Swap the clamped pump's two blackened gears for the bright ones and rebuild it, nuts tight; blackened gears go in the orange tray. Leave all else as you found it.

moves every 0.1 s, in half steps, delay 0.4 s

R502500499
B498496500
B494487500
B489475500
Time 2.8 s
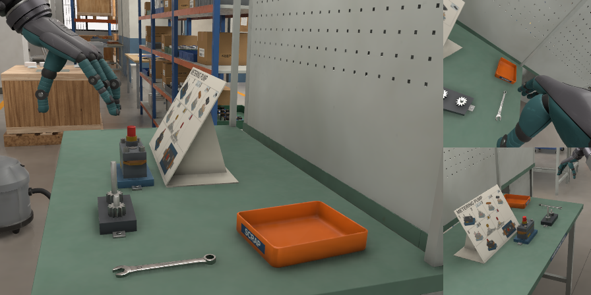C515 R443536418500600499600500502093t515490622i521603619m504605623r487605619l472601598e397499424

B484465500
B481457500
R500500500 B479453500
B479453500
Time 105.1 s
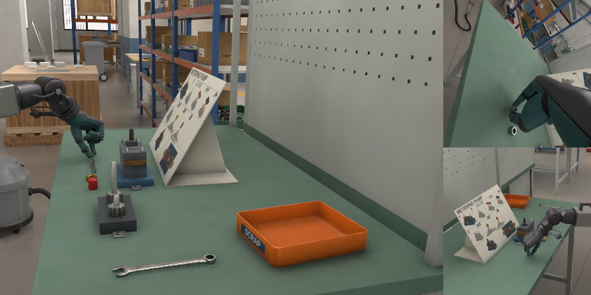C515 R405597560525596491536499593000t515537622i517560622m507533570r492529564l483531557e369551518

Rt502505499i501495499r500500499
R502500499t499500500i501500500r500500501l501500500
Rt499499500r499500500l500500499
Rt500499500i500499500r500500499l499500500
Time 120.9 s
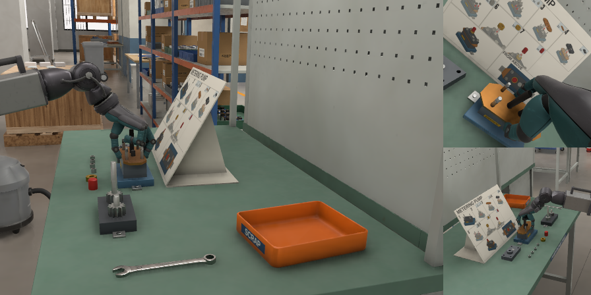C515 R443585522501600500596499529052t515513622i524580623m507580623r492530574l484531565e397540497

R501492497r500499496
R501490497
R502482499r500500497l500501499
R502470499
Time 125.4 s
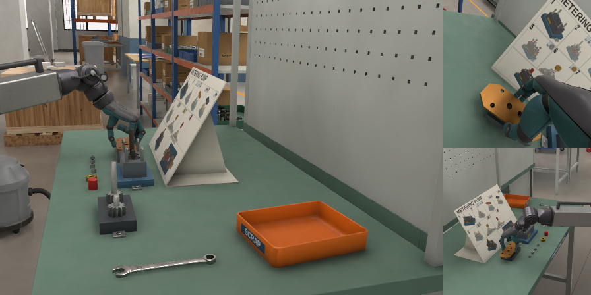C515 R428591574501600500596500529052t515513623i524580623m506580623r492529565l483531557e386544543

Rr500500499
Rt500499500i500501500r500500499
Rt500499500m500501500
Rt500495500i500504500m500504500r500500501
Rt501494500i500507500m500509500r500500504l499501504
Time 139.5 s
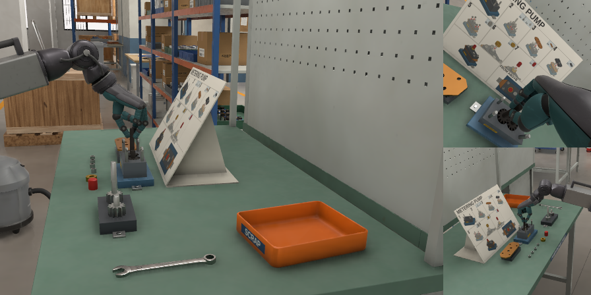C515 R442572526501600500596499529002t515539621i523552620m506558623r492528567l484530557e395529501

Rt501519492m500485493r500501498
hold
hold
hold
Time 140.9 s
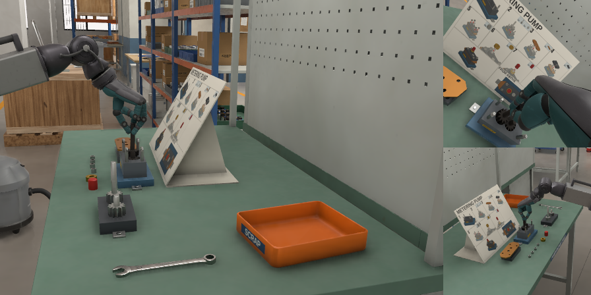C515 R442570526501600500596499529000t515542621i523550620m501554622r492529564l483531556e395527501

R503484501t500514494
R500482500
R500488500
hold
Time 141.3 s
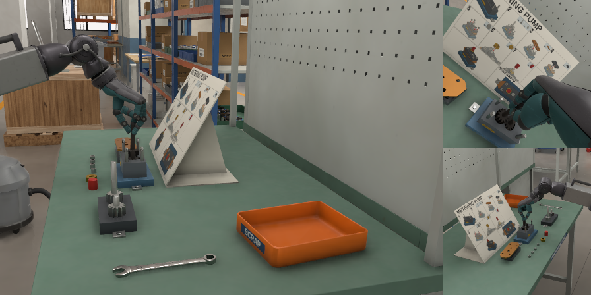C515 R442569526501600500596499528000t517542621i524551620m504556623r492529564l483531556e396527501

hold
hold
R497500502495500496500
R493502507490500492500
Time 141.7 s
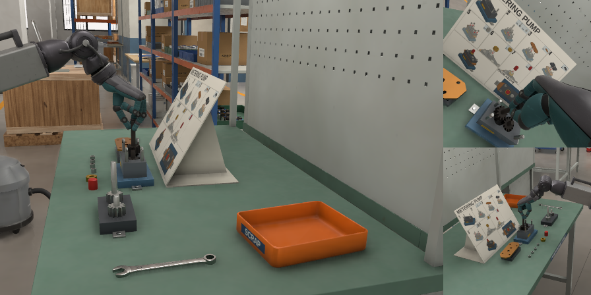C515 R442567526501600500596499529000t516543621i524551620m504556624r492529564l483531556e396524501

R491502511486500490500
R492502510486500490500
R496504505
R498504501
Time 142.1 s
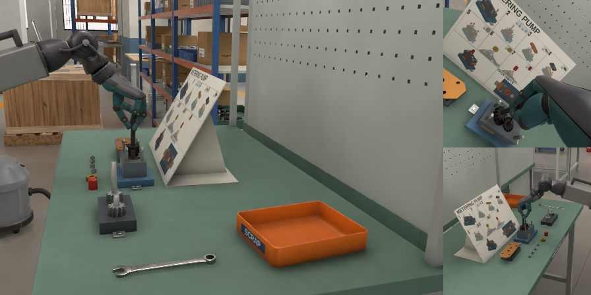C515 R442567526502600500596499528000t516543621i524551620m504556624r492529564l483531556e395525502

R502502499
R502502499
hold
hold
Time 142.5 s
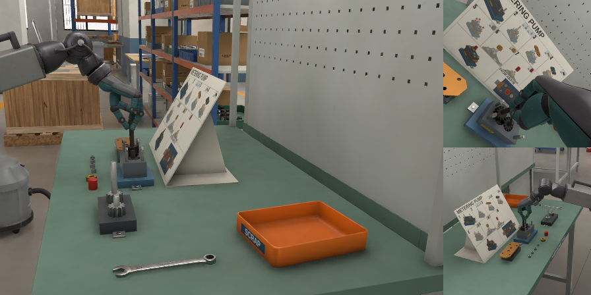C515 R440567528508599490596495529000t516543621i524551620m504556624r492529564l483531556e391526507

Rt500493500i500499500m500503500r500500501l502500500
Rt501494500m501503500r500500501
Rt501495499m501503500r500500499
R501504497t499492500i499500500m501503500r500500499
Rt498491501m501503500
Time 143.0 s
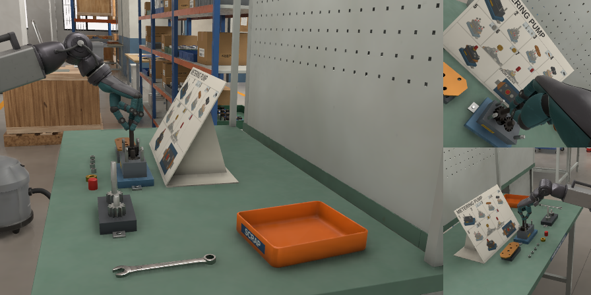C515 R440568528509599490596495529000t516543621i524551620m504556624r492529564l483531556e391526507

R502502499t498493501m501503500
Rm501503500
Ri501500500m500503500
Rm499503500
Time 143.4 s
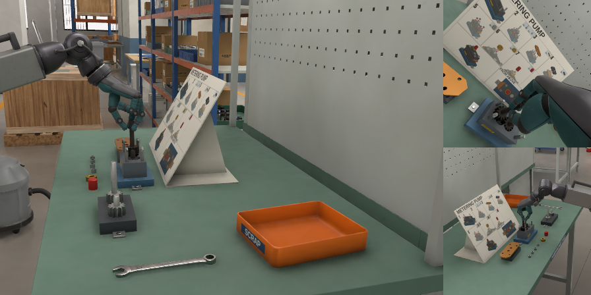C515 R440568528509599490596495529005t517536620i524551620m505560624r492529565l484531556e391527507

R502500496499500498500m498503500
Rt500499500m499503500
R502498499m500503499
Rm500503499
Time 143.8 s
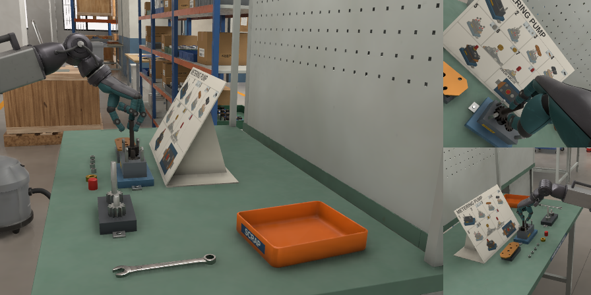C515 R440568529508599490596495529013t515530621i523551620m506565624r492529565l484531556e391527507

Rm500503499
R501498497t499498501
R497494499
R498486501m500501500
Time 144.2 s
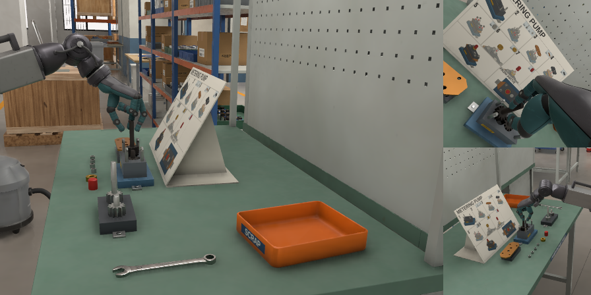C515 R440568528509599490596494529016t515529621i524550620m504569624r492529565l484531556e391527507

R500476500
R502468496502500503500
R504464495510498508500
R509466496514498510500
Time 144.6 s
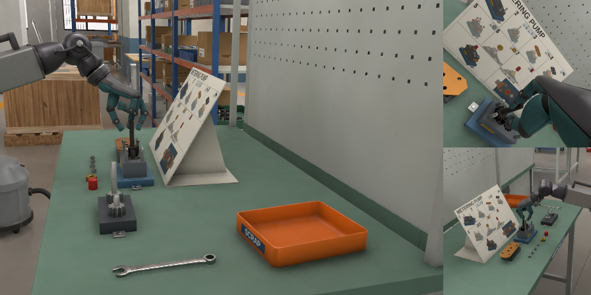C515 R440568528509599490596494529019t514528622i524551620m504572623r492529565l484531556e390526507

R514474496514500510500
R514484496511500509500
hold
hold
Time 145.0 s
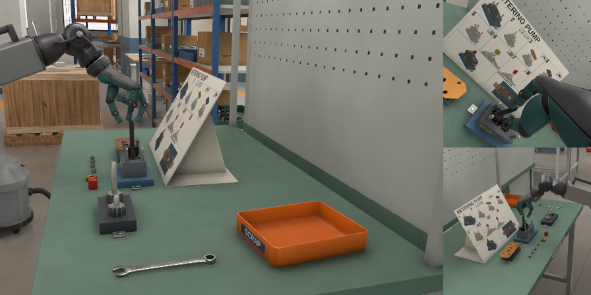C515 R439561529507599493596496529020t514527622i524551620m504572623r492529565l484531556e392521506

R502500499
hold
Rt500499500i500503501m500500499
Rt500491501i501515503m500493497r499500500
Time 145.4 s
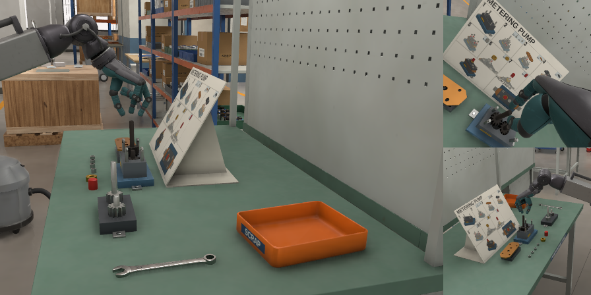C515 R441558528501600500596499529020t514527622i524551620m504572623r492529565l484531556e396517503

Rt501483502i500532504m500481489r499500503l500500502
Rt501472501i494542500m501473477r499501506l500500505
Rt502473499i493534497m502473469l499501508
Ri494522496m502483479r500502510l499501512
Rt500489498i495512496r500502507
Rm500496493r500501503l499501506
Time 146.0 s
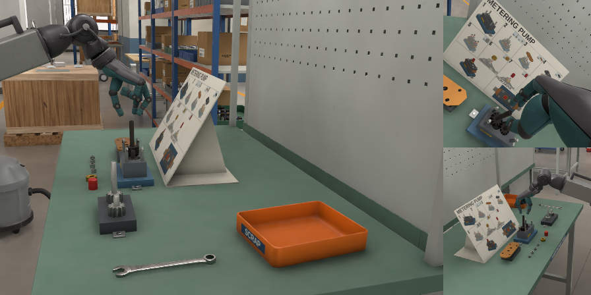C515 R441558529501600500596499529031t514519623i525565623m504565620r492529566l484531556e396517503

Rm500498495r500501501
R502504496t500504500i499495501l499500502
R502512496t500508500i499491503
R501520497t500511500i499490503
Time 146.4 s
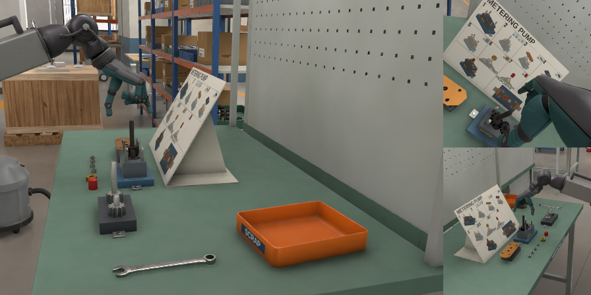C515 R441558529501600500596499529062t516493622i518601620m506538592r492531577l483532567e396517503

R501522497t500511500
R501520497t500511500i500493502
R503518498t500511500i500492501
R503516498t500509500i500490501
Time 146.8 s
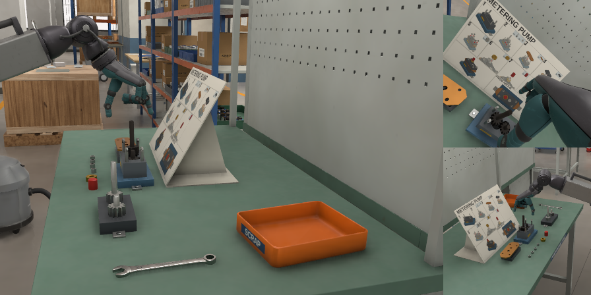C515 R441558528501600500596499529061t515493622i516601619m506536587r492532578l482532570e396518503

R502516499t500507500i500489501
R501516497t500505500i500489501
R501516497t500504500i500489500
R501512497t500504500i500491500
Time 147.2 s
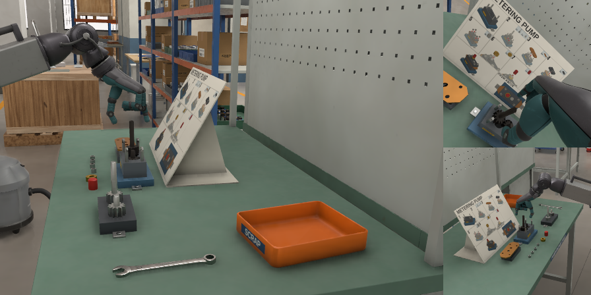C515 R441563528501600500596499529040t515508622i515589622m506536587r492532578l482532570e396522503

R502506499t500506500
Rt500507500i500494500
Rt500507500i500494500
Rt500508500
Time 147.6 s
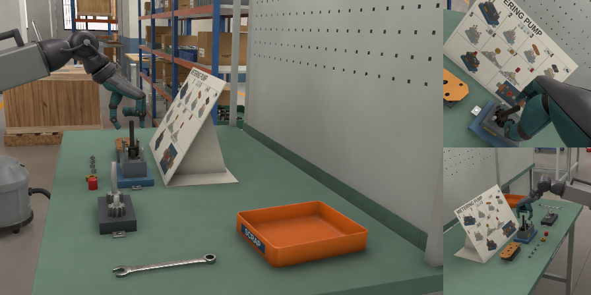C515 R441566528501600500596499529027t515515622i515578623m506536587r492532578l482532570e396525503

Rt500504500i500496500
Rt500505499i501495499
Rt500505499i501495499
Rt500505500
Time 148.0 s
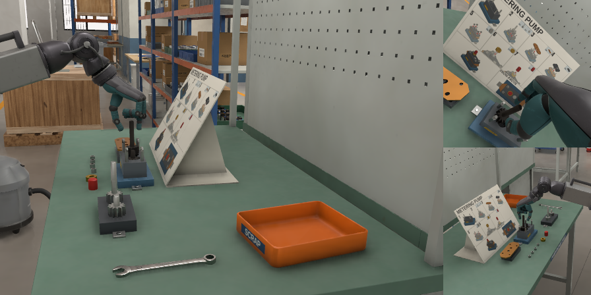C515 R441568528501600500596499529015t515522622i515568623m506536587r492532578l482532570e396525503

Ri500502500
Rt500504501i499503501
Rt500505500i499504501
Rt499505500
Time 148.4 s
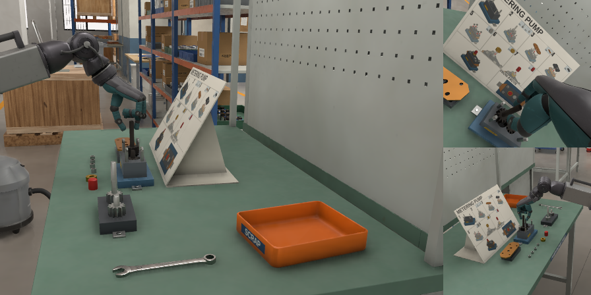C515 R441568528501600500596499529006t515529622i516562622m506536587r492532578l482532570e395525503

Rt499506500i500498500
Rt500505500i501496500
Rt500501499i501495499
Rt500499499i500495499
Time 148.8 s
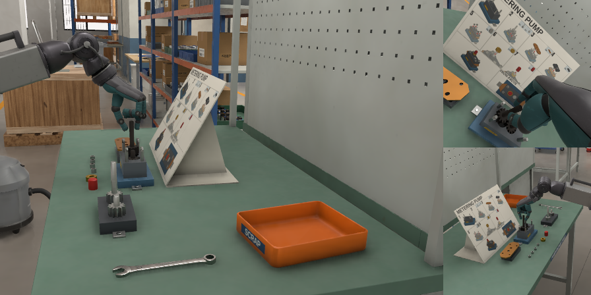C515 R441568528501600500596499529002t515534622i515564622m506536587r492532578l482532570e395525503

Ri500499500
Rt501507498i500498500m500500499r500499499
Rt501509497i501495499m500498496r500499496l501500497
Rl502499496
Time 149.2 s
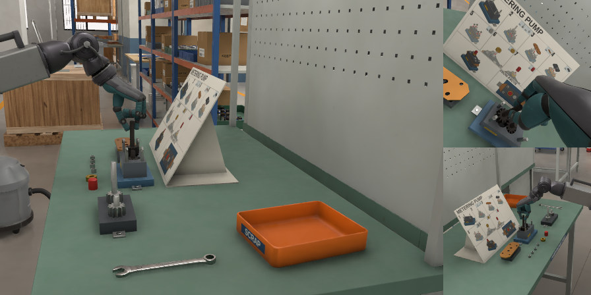C515 R441568528501600500596499529000t515538623i516562622m506536587r492532578l482532570e395525503

Rt500506498i501494498m500498496r500499496
Rt500507499i500495499m500498496r500499496l502499496
Rt499496502i500501500m500501502r499501503l499501504
Rt499499501i500501500
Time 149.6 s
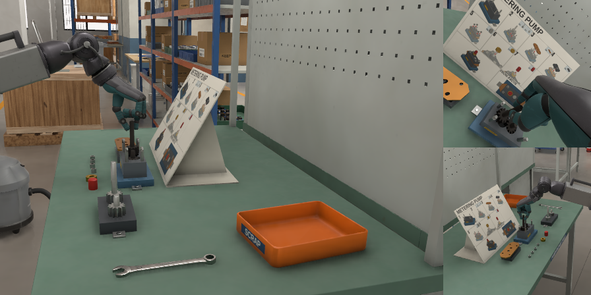C515 R441568528501600500596499529000t515539621i516560622m506536586r492531577l482532570e395525503

Rt499502501i500498500
Rt500501500i499500500r500500501
Rt499496501i500506502m500501503
Rt499482503i501522503m499508515
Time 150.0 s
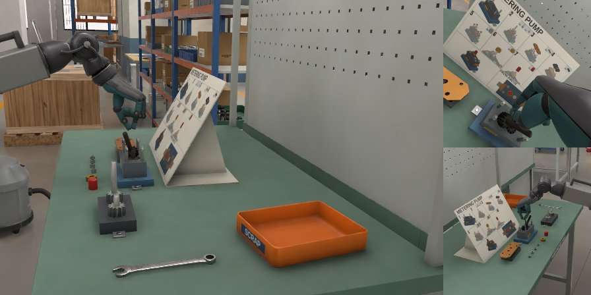C515 R441568528501600500596499529000t516542621i517555621m506536584r492530574l483531565e396525503

Rt500471503i502532501m498535533
Rt501461501i505535499m500556534
Rt500465497i505529496m501553521
Ri505517496m502534505
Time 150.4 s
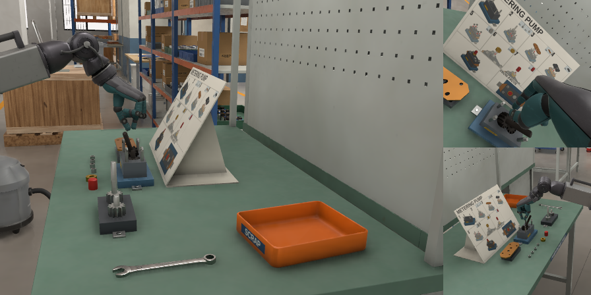C515 R441568528501600500596499529000t515540622i517556621m506537587r491531578l481532570e395525503

Ri503509497m501518499
Rt500495498i502503499m500510499
R501500497498502501500t500499499i501500500m500498500
R502502496489510498500t500504500i500496502m500491500
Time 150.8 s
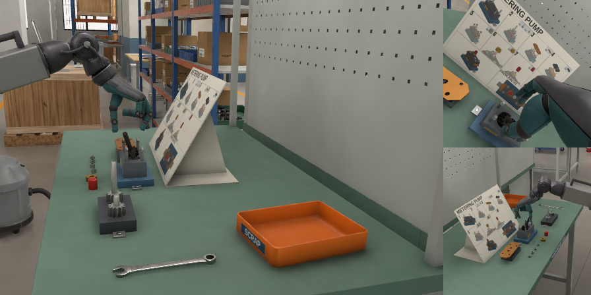C515 R441568528501600500596499529062t515507626i520591622m505577622r491531578l481532570e396525503

R505504497479520494500t500508500i500493502m500488500
R504504499475526495500t500510500i500491503m500489500
R504504499471528496500t500511500i500492502m500489500
R504504499472526497500t500511500i500493502m500489500
